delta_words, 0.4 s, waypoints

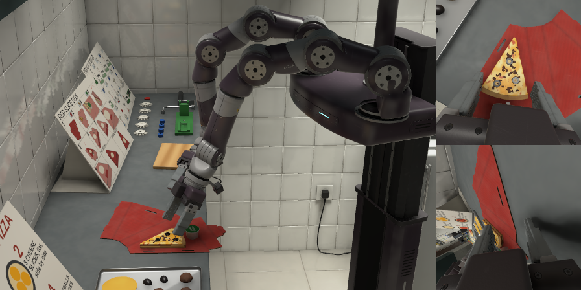R -124 877 1616, -48 57 -66, 34 82 46, 50. L -120 865 1412, -45 87 -20, -39 0 92, 78. Base. Camera 1824, 0 41 91, 100 0 0

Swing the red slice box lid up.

R left 1 near 1 L left 26 down 31 near 11 cw 1 B500500500
